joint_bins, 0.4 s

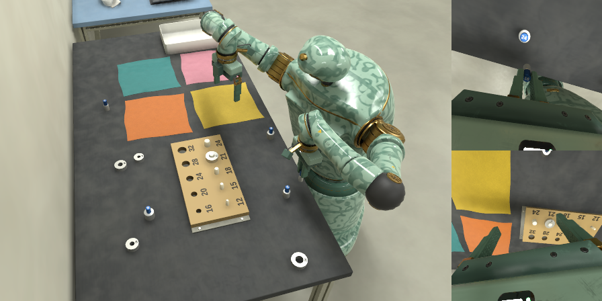R joints 150 51 -87 116 -104 138 -161, 421 -220 235, 0 0 -100, 0 100 0, 110. L joints 134 38 -90 141 146 -103 119, 355 124 83, -1 0 -100, -25 -97 0, 14. Torso joints 123. Base. Camera 1055 689 1078, -40 -57 -72, -82 57 0

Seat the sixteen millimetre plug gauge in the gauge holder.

130 128 128 127 128 129 127 255 132 118 130 82 144 106 99 0 126 128 128 128
